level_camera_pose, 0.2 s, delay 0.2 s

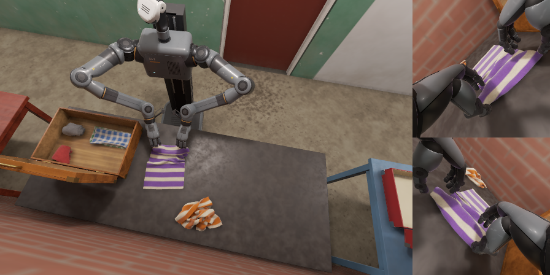R -279 1154 471, 1 99 -15, 22 -14 -97, 47, tips 17 15 123, 26 78 125, 6 78 125, -15 78 121. L -124 1158 463, 0 99 -14, 26 13 96, 47, tips 17 -15 123, 26 -78 124, 6 -78 125, -15 -79 121. Base. Camera 1999, 2 92 39, 100 -3 0
R430789368501599485522486403047t500500500i500500500m500500500r500500500 L469789366500599486526513596047t500500500i500500500m500500500r500500500 B500500500

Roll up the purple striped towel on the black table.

R431790367501599485521485403047i500499500m500499500r500499500 L469790365500599486526514595046m500501499r500500501
